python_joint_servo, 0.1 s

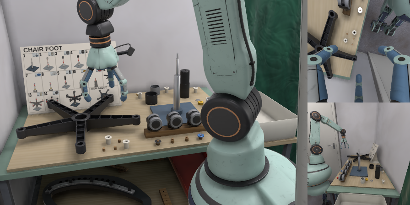R joints 46 -3 117 3 59 -119, 238 -269 251, -6 -6 -100, 30 95 -8, 107, tips 0 -65 147, 52 30 147, -52 30 147. Torso joints 216. Base. Camera 294 576 581, -21 -89 -40, -97 24 -2
arm.servo_j([0.802, -0.045, 2.035, 0.049, 1.023, -2.085])
arm.gripper.move(0.107)
arm.move_thumb(0.000, -0.065, 0.147)
arm.move_index(0.052, 0.030, 0.147)
arm.move_middle(-0.052, 0.030, 0.147)
torso.move(0.216)
base.move(0.000, 0.000, 0.000)

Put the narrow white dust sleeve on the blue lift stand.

arm.servo_j([0.905, -0.064, 2.098, 0.006, 0.985, -2.015])
arm.gripper.move(0.089)
arm.move_thumb(0.000, -0.057, 0.147)
arm.move_index(0.042, 0.024, 0.147)
arm.move_middle(-0.042, 0.024, 0.147)
